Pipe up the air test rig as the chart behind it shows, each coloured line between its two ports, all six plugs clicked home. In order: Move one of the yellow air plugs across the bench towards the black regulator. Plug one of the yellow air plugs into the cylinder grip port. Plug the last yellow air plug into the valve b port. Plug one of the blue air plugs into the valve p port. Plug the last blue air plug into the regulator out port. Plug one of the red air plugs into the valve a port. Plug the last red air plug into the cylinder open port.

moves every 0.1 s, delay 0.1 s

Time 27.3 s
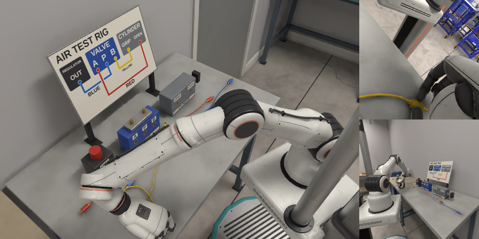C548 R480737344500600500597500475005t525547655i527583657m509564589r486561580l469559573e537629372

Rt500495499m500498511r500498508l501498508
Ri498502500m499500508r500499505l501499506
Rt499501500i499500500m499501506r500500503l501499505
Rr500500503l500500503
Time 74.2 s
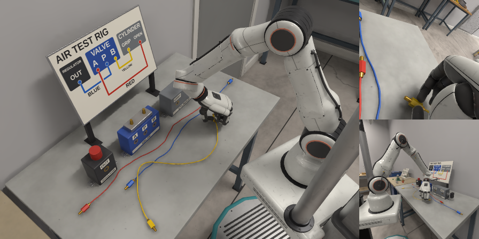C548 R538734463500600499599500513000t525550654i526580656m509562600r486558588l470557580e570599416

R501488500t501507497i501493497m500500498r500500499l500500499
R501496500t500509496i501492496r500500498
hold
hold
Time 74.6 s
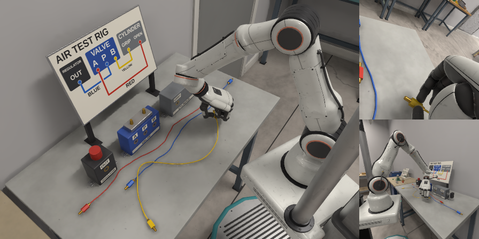C548 R538729463500600499599500513000t524550655i526579657m509562598r486558587l469557579e573597415

R501499499t502510496i502490495m500500498r499501499l501501499
R500498499501498501500
R498498499502495501500t502511495i502489494r500501499l501500498
R497497498502493501500
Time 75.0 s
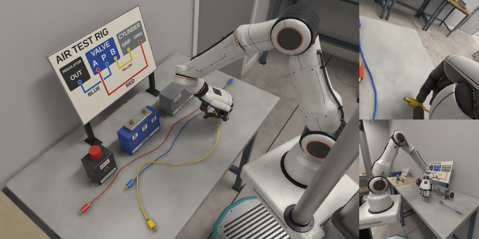C548 R538729463500600500599500515000t524550655i526579657m509562596r486559586l470557578e573597414

R496497498502492501500t502513494m500501499r500501498l500500499
R495497498502491502500i503488494m500501498l500501499
R495496497503489502500
R494495497504487502500t502514493i502487492r500500499
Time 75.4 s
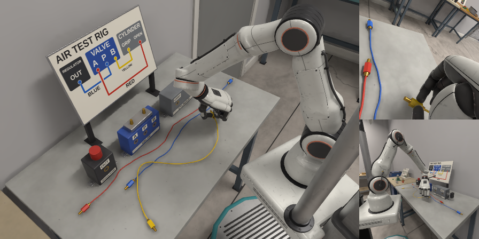C548 R536728462498600502596502526000t524551655i526579657m509563595r486559584l469558576e575595411

R493495496504486502500
R492495497504486502500t502515493i502485492m500500499r500500499l501500499
R492495497503485503500
R493495497503485503500t502516492i503485491m500500498r500501498l500500499
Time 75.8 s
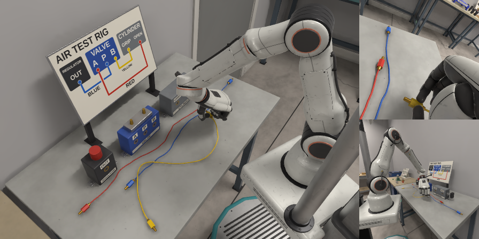C548 R532726461494600508589502546000t524551655i526579657m509563594r486559583l469558576e578592406

R493495496504485503500
R493496497504486502500t503518491i503484490l500501499
R493496498504487502500
R495496498503489502500t503519490i504483489m500501499r499501499l501501499
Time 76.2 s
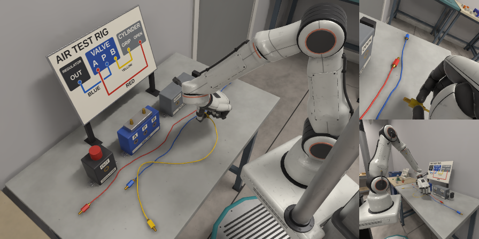C548 R528725460488599511576502565000t524551655i526579657m509563592r486560582l469558575e584590402

R496496498502491502500
R497498498502493502500t503520490i504481489m500501498r500500498l500500499
R497498499502494501500
R498498499501495501500
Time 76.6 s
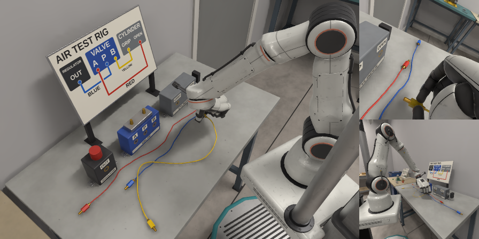C548 R525724459484598512565501576000t524551655i526579657m509564591r486561581l469559573e587589400

R499498499501496501500
hold
R501499500
hold
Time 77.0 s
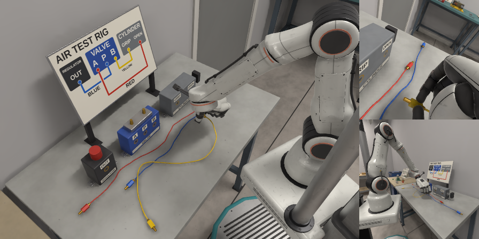C548 R524723459483598513561500579000t524551655i526579658m509564590r486560580l469559573e589588399

hold
R495500504499500499500
R489501509498500498500
R483501514497501497500
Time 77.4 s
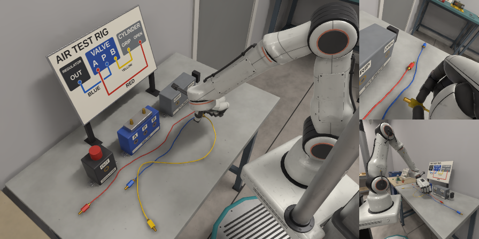C548 R523723460484598512561500579000t524551655i526579658m509564590r486560580l469559573e587589400

R478501517497501496500
R475501519498501497500
R476501519499501498500
R479500517
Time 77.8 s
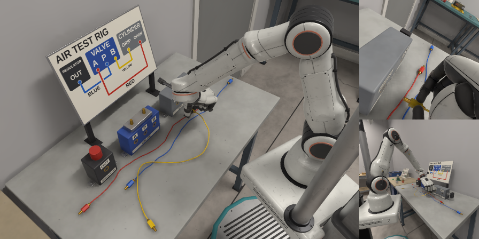C548 R513724467489599508562500578000t524551655i526579658m509564590r486560580l469559573e577593405

R484499513
R491499508
R495499504
R499499502
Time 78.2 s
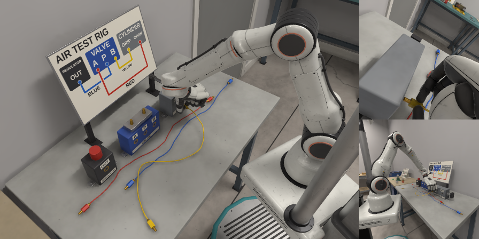C548 R506724472490599508563500578000t524551655i526579658m509564590r486560580l469559573e571596408

hold
hold
R501499499
hold
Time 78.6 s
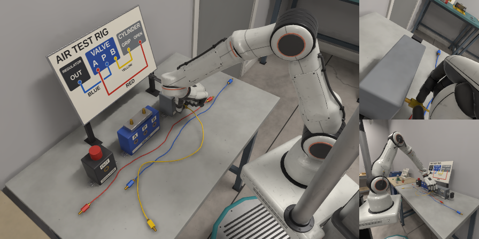C548 R506724473489599508563500578000t524551655i526579658m509564590r486560580l469559573e571596408

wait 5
R500499500
R499499501
R498499502
R497498503
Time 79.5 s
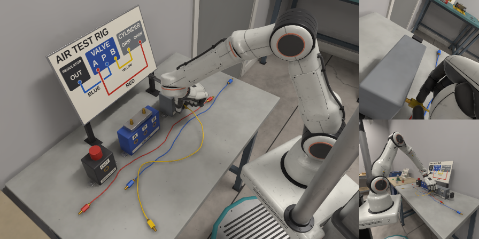C548 R505724473489599508562500578000t524551655i526579658m509564590r486560580l469559573e570597408

R497498503
R498499502
hold
R500499501
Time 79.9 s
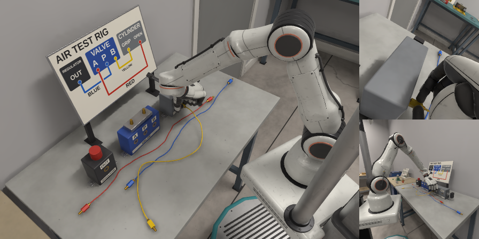C548 R504724474490599508563500578000t524551655i526579658m509564590r486560580l469559573e569597409

hold
hold
R497499503
R495499504
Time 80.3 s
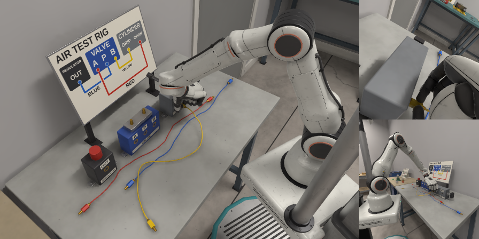C548 R504724474489599508563500578000t524551655i526579658m509564590r486560580l469559573e569597409

R493499505t505520489i504481487m500500499r499501499l501500499
R493499506
R492498506
R491498507
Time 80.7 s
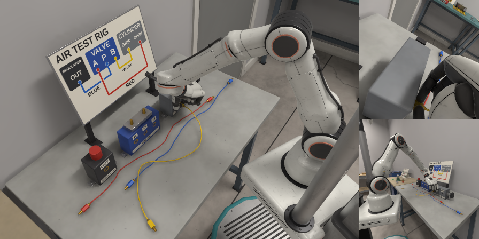C548 R502724475490599508563500578000t523551655i527579657m509564589r485561579l469559572e568598410

hold
Rt504520490i503480488
hold
hold
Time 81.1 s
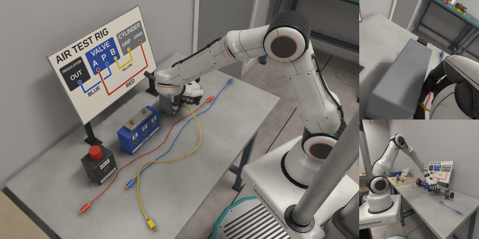C548 R501724476490599508563500578000t522551655i527579657m509564589r485561579l469559572e567599410

R494499505499499500500
hold
R494499505
hold
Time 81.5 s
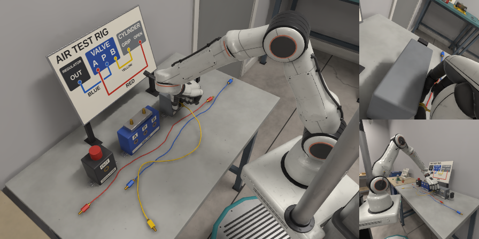C548 R501724476490599508563501578000t520552655i528579657m509564589r485561579l469559572e567599411

hold
R498499501
R502499499
R502499499
hold
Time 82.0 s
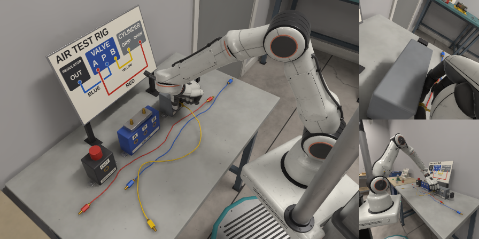C548 R501724476489599508563501578000t521552655i528579658m509564589r485561579l469559572e567599410

hold
R502499499
R503499498
R504499498
hold
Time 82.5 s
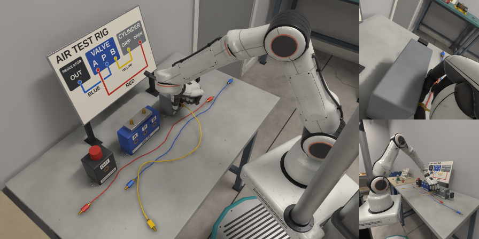C548 R501724476489599508563501578000t521552655i528579658m509564589r485561579l469559572e568598410

hold
R502499498t502510495i500490494
R502499499t499500500i500499500l500500501
Rt500499500i500501500l500500501
Rt501498500i501502500l501500500
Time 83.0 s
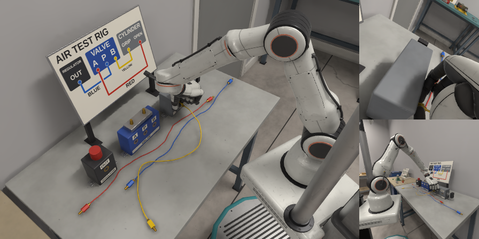C548 R501724476489599508562501578000t521551655i527579658m509564589r485561579l469559572e568598410

R502500499t500498500i500502500l501500500
Rt500497500i500503500
R502499499t501492499i499509499m500498506r501497504l501498503
R503499499t502491500i498511499m500497510r501496505l501497505
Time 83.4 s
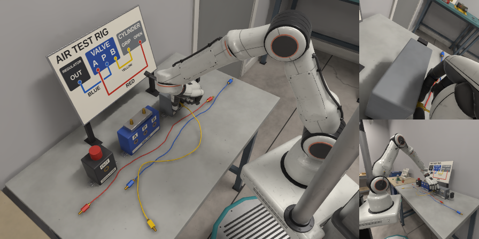C548 R502724475490599508562501578004t522548655i528582658m509564589r485561579l469559572e568598410

R502499499t502495500i498508499m500498511r500500507l501498508
Ri498503500m500500509r500499505l501499506
Rt501501500m499501506l501499505
Rr500500503l500500502
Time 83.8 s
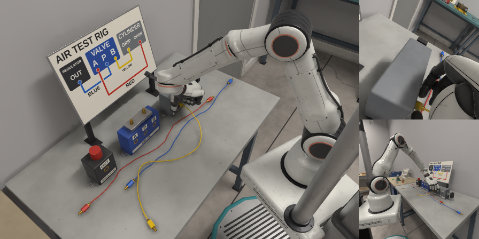C548 R502724475489599508562501578015t524541655i525592657m509561601r486558587l469556580e568598410

R503498499m500500502r500500503l500500503
R509493494r500500503
R515487488r500500503
R519477481500497500500r500500503
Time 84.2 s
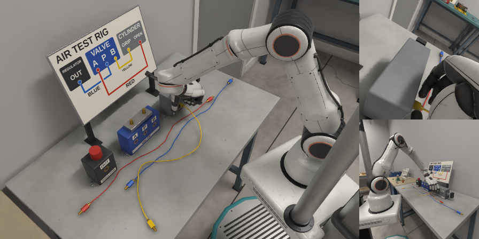C548 R503723474490599508562501578015t524541655i525592657m509561605r486558591l469555584e570597409

R518471476500493500500
R507473469500484499500l501500500
R496478463499477498500
R491483462499474498500
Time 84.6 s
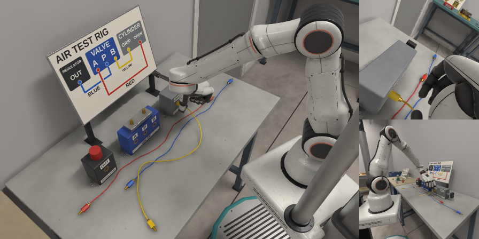C548 R509712464488599507552500586015t524541655i525592657m509561605r486557594l470556584e584590401

R490485463499473499500
R489488464499473499500
R488490462499472499500
R488494462500472499500
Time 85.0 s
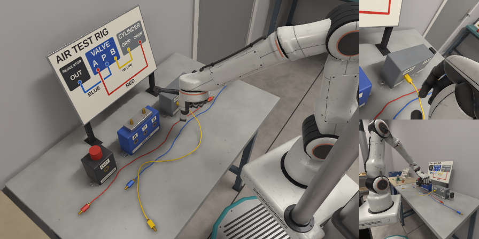C548 R504706447489599502514499599015t524541655i525592657m509561605r486557594l470556585e596586395

R489497462500472499500
R489499462499472499500
R488499463499472500500
R488499464499473500500
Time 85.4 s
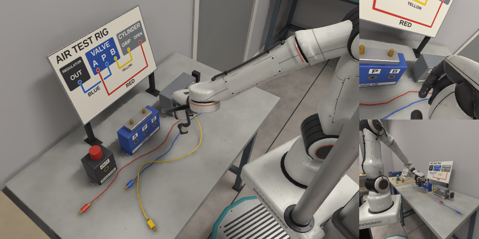C548 R499705430492600499472498596015t524541655i525592657m509561605r486557594l470556585e605585393

R489500463499473500500
R488499463500473500500
R488499462500473500500
R488499463499473500500
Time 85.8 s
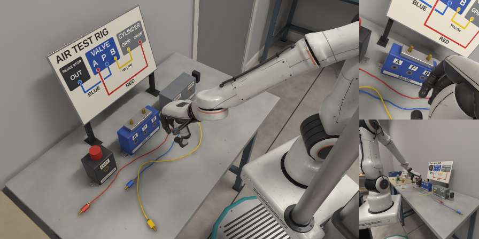C548 R494705413494600498435498576015t524541655i525592657m509561605r486557594l470556585e610585392

R488499463499472500500
R488499463499472499500
R488499463499473499500
R489499467499476500500
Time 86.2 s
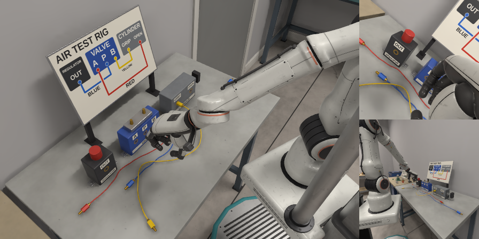C548 R489705397498600497410499543015t524541655i525592657m509561605r486557594l470556585e609585392

R490500472499479500500
R491501474499481501500
R491502475499482501500
R492505476499483500500
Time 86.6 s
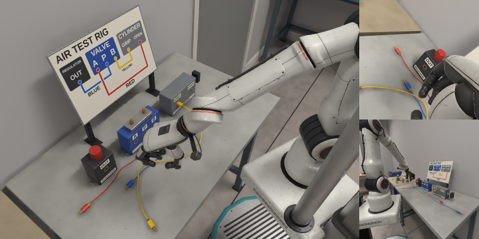C548 R485705383499600498401500511015t524541655i525592657m509561605r486557594l470556585e605585392

R492509477499484500500
R493513477499484500500
R493515477499484501500
R493517477499484501500
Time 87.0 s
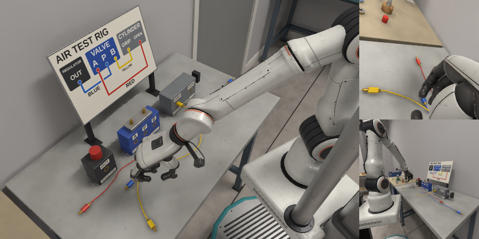C548 R481709373501600499401501485015t524541655i525592657m509561605r486557594l470556585e598586391

R493519477499484500500
R492521476499484500500
R493522476499483501500
R493521478499484501500
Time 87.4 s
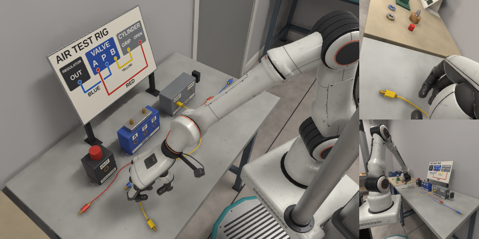C548 R478718363501600500408501461015t524541655i525592657m509561605r486557594l470556585e586589390

R493521479499485501500
R494517483499488501500
R496511488499492501500
R498504494499496501500
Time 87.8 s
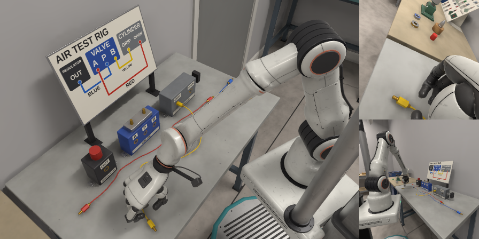C548 R475727354501600501419501442015t524541655i525592657m509561605r486557594l470556585e575593387

hold
R501500500499500500500
R501500501499500500500
hold
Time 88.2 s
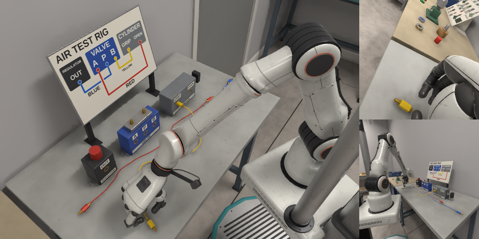C548 R475728352500600500421500439015t524541655i525592657m509561605r486557594l470556585e573594387

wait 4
R501499501
hold
hold
hold
R502507497t500505500i500495500
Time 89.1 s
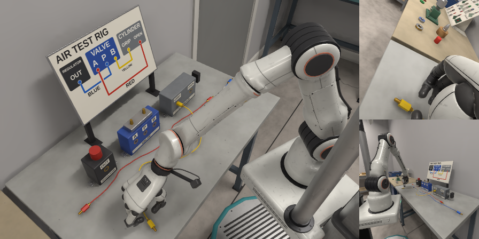C548 R475728352500600500421500439015t524541655i525592657m509561605r486557594l470556585e573594387

R504514494
R504517495i500494500
R503515497t500502500i501494500
R502512498t500502500i501494500
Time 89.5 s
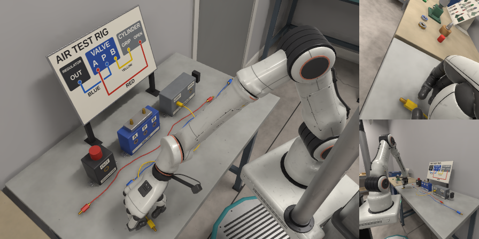C548 R476733350500600500421500439008t524546655i525588657m509561605r486557594l470556585e570595386

R501508499t500502500i501494500
R501504500t500503500i501494500
Rt500504500i501494500
Rt500503498i500496497m500500499r500500499
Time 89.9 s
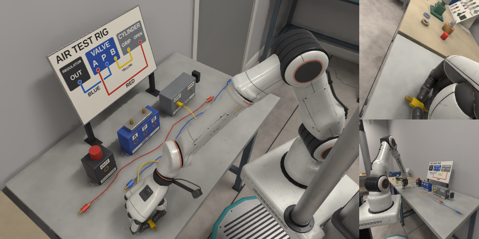C548 R476738350500600500421500439002t524548655i526581657m509561605r486557594l470556585e567597385

Ri500497497m500500498r500500498l500500498
Rm500500497r500500497l500500497
Rt501504499i501497499m500500497r500500497
R501498500
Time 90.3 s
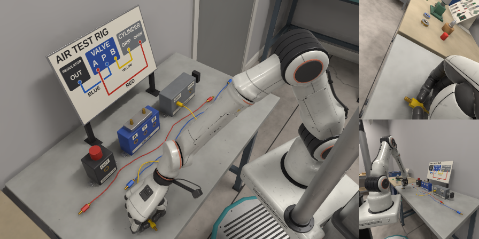C548 R476738350500600500421500439000t524549654i526579656m509562603r486557592l470556583e567597385

R501495500
R501491500t500505498i500495498m500500498r499501498l500501498
R500487501t500506498i500494498
R500483501i501494497m500500498r500501498
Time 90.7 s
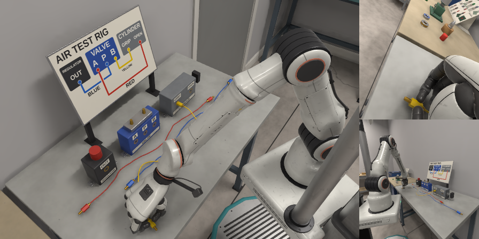C548 R476736350500600500421500439000t524549654i526579657m509562601r486558590l470556581e569596386

R501481500t501508497i501493497m500500498r500500498l501500499
R501488500i502492496l501500499
R501496500t502509496i502491496m500500498l501500499
hold
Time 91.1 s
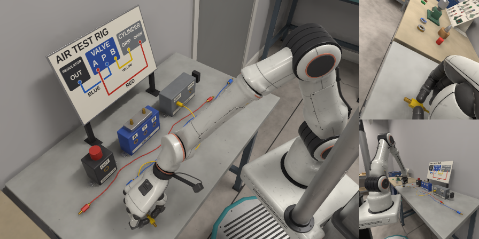C548 R476729350500600500421500439000t524550655i526579657m509562598r486558587l470557579e573594386

Rt501510496i501490495r500501498l500501499
R501498501500501500500
R502490505500505500500t502512495i502489494m500501499l500500499
R503482509500509500500
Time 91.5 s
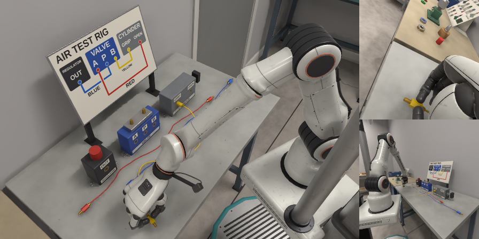C548 R476729350500600500421500439000t524550655i526578657m509562597r486559586l469557578e573594386

R505474513499512500500
R506471515499515499500t502513494i502488493m500500498r500501498l501500499
R505471515500515499500
R505474514500515500500t502514493i502486492l501501498
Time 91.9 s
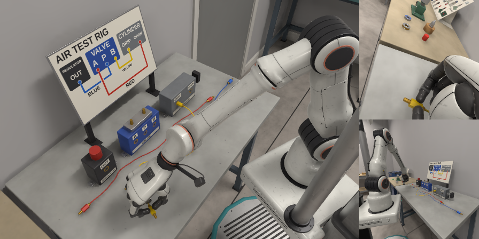C548 R478719355500600498411499454000t524550655i527578657m509563596r486559585l469557577e584590388

R505478515500514500500
R506480515500514499500t503515493m500500499r499500499
R505483515500515499500t502516492i503485491m500501498
R505489516500515499500
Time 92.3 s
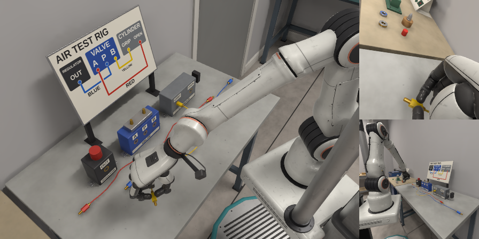C548 R480709361500600496403499475000t524550655i526578657m509563594r486559583l470558575e595587390

R506493516500515499500t503517492i504484491r500501498l500500499
R506496516500516500500
R506497517500516500500t502518491i500483489m500500499l500501499
R507499518500518500500t503520489m500500498r500501499
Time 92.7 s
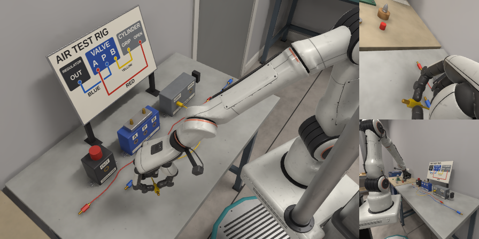C548 R482705367499600494400499499000t525550656i538575657m509563592r486560582l469558574e601586391

R507499520500519500500
R508499521500521500500t506520489i503482488r500501499l501500499
R508499523500524500500
R508499525500525501500
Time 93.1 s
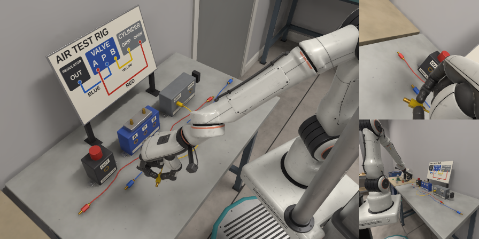C548 R484705375498600492404500528000t523550655i526578657m510563591r486561581l469559574e605585391

R509501526500525500500i503481488m500501499r500500499
R510502526500526500500
R510504525500526501500
R510506524500526501500
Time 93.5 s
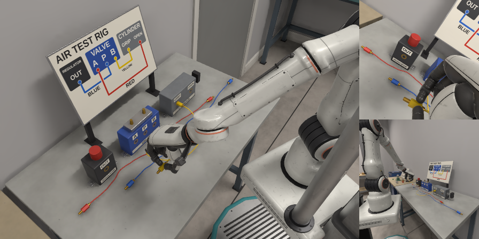C548 R487705386493599492422500562000t524550655i526578657m510564590r486561580l469559573e606585391

R510509525500527501500
R510511525501527501500
R510512525501527501500
R510512524501526501500
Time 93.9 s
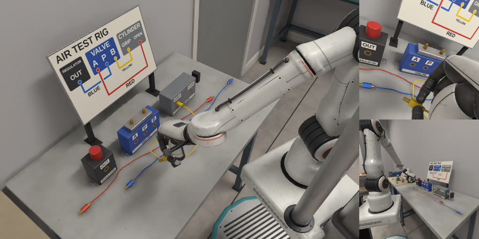C548 R491708397488599494453500588000t525550655i526578657m510564590r486561580l469559573e602586391

R510513525501527501500
R509512524501526501500
R510512525501526501500
R510512525501527501500
